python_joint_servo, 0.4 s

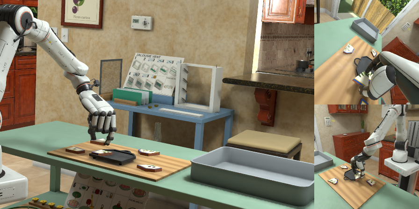R joints -21 21 103 -63 82 94, 596 62 73, -1 0 -100, 20 -98 0, 32, tips 21 30 176, 22 103 178, 9 64 89, -14 61 80, -31 59 73. Torso joints 463. Base. Camera -643 -1550 569, 68 71 -17, 73 -68 6
arm.servo_j([-0.364, 0.363, 1.794, -1.092, 1.435, 1.644])
arm.gripper.move(0.032)
arm.move_thumb(0.021, 0.030, 0.176)
arm.move_index(0.022, 0.103, 0.178)
arm.move_middle(0.009, 0.064, 0.089)
arm.move_ring(-0.014, 0.061, 0.080)
arm.move_little(-0.031, 0.059, 0.073)
torso.move(0.463)
base.move(0.000, 0.000, 0.000)

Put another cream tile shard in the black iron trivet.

arm.servo_j([-0.261, 0.141, 2.095, -1.100, 0.902, 1.433])
arm.gripper.move(0.017)
arm.move_thumb(0.023, 0.047, 0.173)
arm.move_index(0.024, 0.085, 0.174)
arm.move_ring(-0.015, 0.061, 0.080)
arm.move_little(-0.030, 0.059, 0.073)
